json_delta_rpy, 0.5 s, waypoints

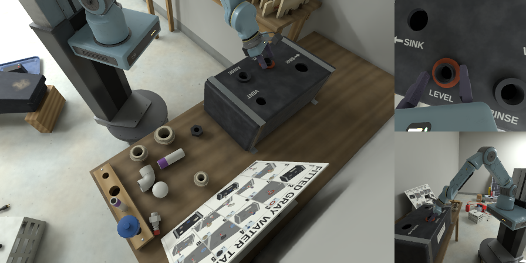R 730 9 190, 64 -8 -77, -11 -99 1, 62. Camera 732 -648 729, -20 47 -86, 93 37 -1

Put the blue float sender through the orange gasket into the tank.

{"arm": {"position": {"x": -0.1, "y": -2.8, "z": 0.6}, "rotation": {"roll": -0.1, "pitch": 0.0, "yaw": 0.0}, "grip": 0.91}}
